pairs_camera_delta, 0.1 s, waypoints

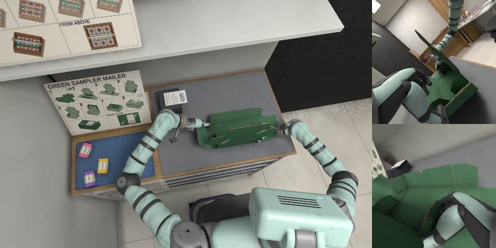R 343 56 1084, -78 59 18, -32 -63 71, 52, tips 16 -7 102, 13 79 106, 5 36 62. L 70 25 994, 34 33 88, -93 27 26, 31, tips 13 -9 91, 13 -69 92, 5 -37 62. Base. Camera 1060, 0 -38 -93

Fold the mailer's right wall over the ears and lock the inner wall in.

R: position x=+0 y=+7 z=+7 rotation rx=-1.8 ry=+0.9 rz=-1.0 grip=-2 thumb thumb_x=+2 thumb_y=+2 thumb_z=+1 index index_x=-9 index_y=-1 index_z=-1 middle middle_x=+0 middle_y=+0 middle_z=+1 | L: position x=-53 y=+11 z=+3 rotation rx=-1.0 ry=-0.1 rz=+0.0 grip=+1 thumb thumb_x=+0 thumb_y=+0 thumb_z=+0 index index_x=+0 index_y=+0 index_z=+0 middle middle_x=+0 middle_y=+0 middle_z=+1 | base forward=+0 left=+0 turn_left=+0.0
